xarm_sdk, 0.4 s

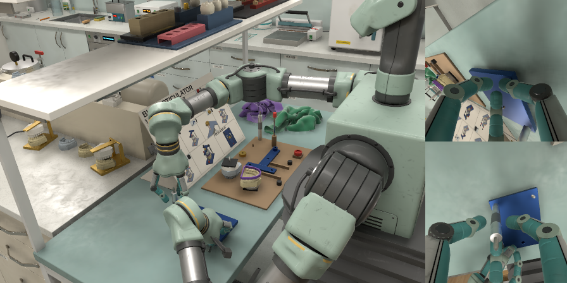R 517 99 111, 0 0 -100, -73 -68 0, 32, tips 0 -24 147, 21 12 147, -21 12 147. L 385 95 34, 11 -66 -74, -11 73 -67, 11, tips 0 13 146, 12 -7 146, -12 -6 147. Base. Camera -81 758 763, 50 -72 -48, -84 -54 -6
right.set_servo_cartesian([517.2, 98.7, 110.9, 179.7, 0.0, -46.9])
right.set_gripper_position(193)
right.move_thumb(0.0, -24.4, 146.7)
right.move_index(20.8, 12.1, 146.5)
right.move_middle(-20.9, 12.0, 146.6)
left.set_servo_cartesian([385.1, 94.8, 33.8, -137.9, 0.4, -171.4])
left.set_gripper_position(64)
left.move_thumb(0.0, 12.9, 145.9)
left.move_index(12.1, -6.7, 146.5)
left.move_middle(-11.7, -6.5, 146.6)
base.move(0.0, 0.0, 0.0)

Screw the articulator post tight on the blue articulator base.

right.set_servo_cartesian([518.1, 99.0, 112.0, 179.6, 0.0, 9.3])
right.move_thumb(0.0, -24.5, 146.7)
right.move_index(20.8, 11.9, 146.3)
right.move_middle(-20.5, 12.2, 146.5)
left.set_servo_cartesian([384.7, 95.5, 28.6, -138.1, 0.1, -171.4])
left.set_gripper_position(135)
left.move_thumb(0.0, 30.3, 151.8)
left.move_index(12.1, -6.6, 146.9)
left.move_middle(-12.1, -6.5, 146.9)
base.move(-0.1, -0.1, 0.0)
